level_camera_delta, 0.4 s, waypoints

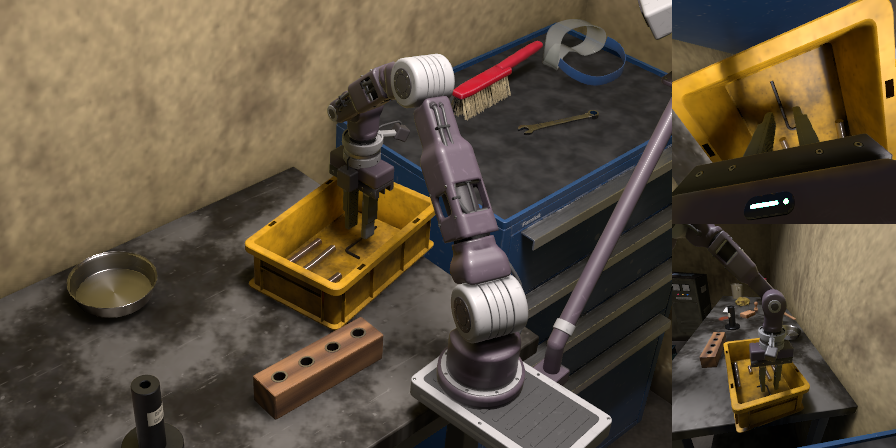R 61 1188 1577, 0 100 0, 71 0 -70, 30. Camera 2137, 1 60 80, 100 -2 0

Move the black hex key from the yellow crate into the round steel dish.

R500510501500489500500
